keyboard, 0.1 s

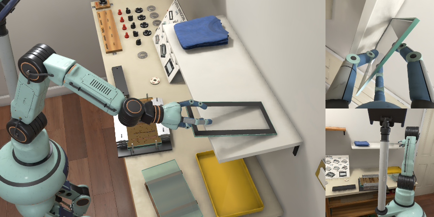R 104 1014 898, 93 32 17, 31 -95 6, 42, tips 0 -12 147, 33 19 154, -33 18 153. Base. Camera 1491, -2 73 68, 100 3 0

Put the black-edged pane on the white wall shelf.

> a1 f2 j1 z23 thumb 0 3 0 index 4 2 0 middle -3 2 0
